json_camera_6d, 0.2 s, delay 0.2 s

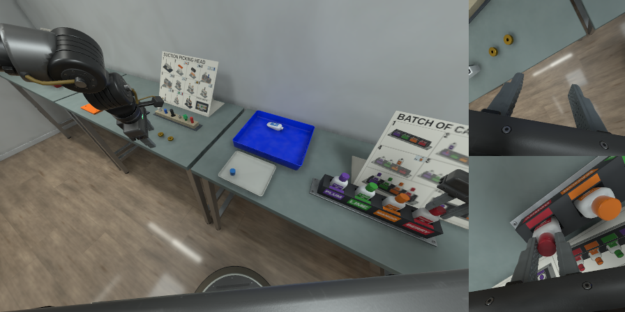R 578 153 442, 0 67 74, -62 -58 53, 23. L -297 -71 556, -3 38 93, 27 89 -36, 62. Base. Camera 546, 0 -67 -74
{"right": {"position": [0.578, 0.153, 0.442], "rotation": [-0.782, 0.462, -0.419, -0.624, -0.579, 0.525], "gripper": 0.023}, "left": {"position": [-0.297, -0.071, 0.556], "rotation": [0.963, -0.240, 0.125, 0.269, 0.894, -0.358], "gripper": 0.062}, "base": [0.000, 0.000, 0.000]}

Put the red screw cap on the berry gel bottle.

{"right": {"position": [0.579, 0.153, 0.442], "rotation": [-0.782, 0.460, -0.420, -0.623, -0.579, 0.526], "gripper": 0.038}, "left": {"position": [-0.297, -0.071, 0.556], "rotation": [0.963, -0.240, 0.126, 0.269, 0.894, -0.358], "gripper": 0.062}, "base": [0.000, 0.000, 0.000]}
